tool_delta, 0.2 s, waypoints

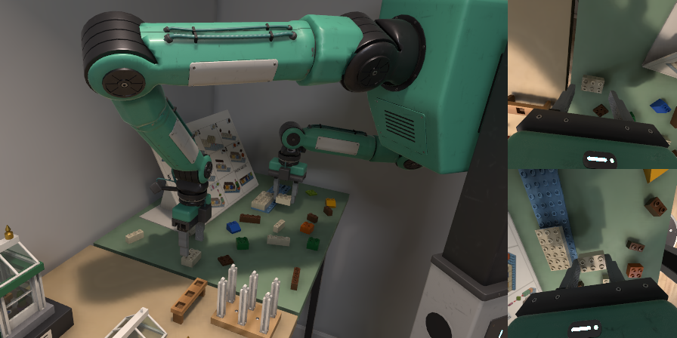R 139 549 1111, 0 100 1, 93 0 -37, 47. L -115 554 826, 1 100 0, 36 0 93, 66. Base. Camera 608, 3 38 92, 100 -7 0

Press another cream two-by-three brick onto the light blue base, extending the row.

R545461498499500503490 L500500500 B500500500
